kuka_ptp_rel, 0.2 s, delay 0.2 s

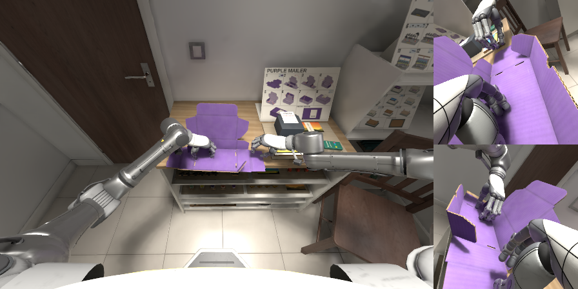R joints 50 68 -90 102 5 8 58, 581 -201 870, 16 29 -94, 45 83 33, 27, tips 15 29 134, 25 73 135, 6 73 136, -12 73 131. L joints 30 27 -37 103 56 -73 -24, 583 65 839, 0 -1 -100, -27 96 -1, 59, tips 12 -13 134, 25 -88 135, 7 -88 135, -11 -89 131. Torso joints 777. Base. Head 0 50. Camera 129 -2 1472, 64 0 -77, 0 -100 0

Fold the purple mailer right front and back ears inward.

R: PTP_REL {A1 -1.57, A2 -6.06, A3 3.29, A4 -11.07, A5 3.01, A6 7.85, A7 -3.19}
R: GRIP(27.1)
L: PTP_REL {A1 -0.01, A2 0.00, A3 -0.01, A4 0.07, A5 -0.04, A6 -0.02, A7 0.05}
L: GRIP(44.3)
L: SET_thumb({thumb_x 0.0, thumb_y -1.0, thumb_z 0.3})
